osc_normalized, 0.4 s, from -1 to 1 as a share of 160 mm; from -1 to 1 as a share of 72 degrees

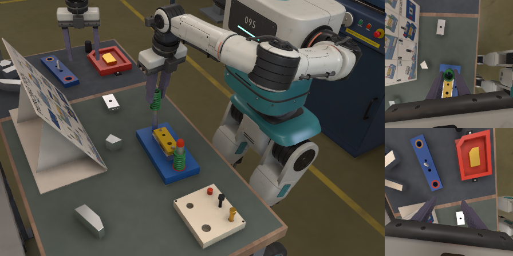R 519 -400 978, 0 0 -100, -94 34 0, 78. L 426 -39 1012, 5 -20 -98, -98 -20 -1, 32. Base. Camera 830 757 1634, -43 -64 -64, -85 52 7

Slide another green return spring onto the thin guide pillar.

[0.000, 0.000, 0.000, 0.000, 0.000, 0.000, -0.22, -0.001, -0.001, -0.200, 0.000, 0.000, 0.000, 1.00, 0.000, 0.000, 0.000]
